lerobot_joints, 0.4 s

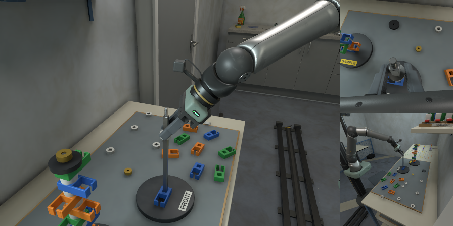R joints 7 29 42 92 -51 34 46, 665 243 245, 63 15 -76, 24 -97 0, 28. Torso joints 513. Base. Camera 496 734 566, 27 -84 -46, -95 -32 2
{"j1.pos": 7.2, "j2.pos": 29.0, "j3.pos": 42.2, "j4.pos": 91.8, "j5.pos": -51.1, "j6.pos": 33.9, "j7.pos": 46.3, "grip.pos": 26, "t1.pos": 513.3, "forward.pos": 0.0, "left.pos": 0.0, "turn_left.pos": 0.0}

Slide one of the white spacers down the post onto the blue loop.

{"j1.pos": 1.4, "j2.pos": 32.9, "j3.pos": 33.6, "j4.pos": 97.8, "j5.pos": -64.3, "j6.pos": 24.9, "j7.pos": 61.0, "grip.pos": 0, "t1.pos": 513.3, "forward.pos": 0.0, "left.pos": -0.2, "turn_left.pos": 0.0}
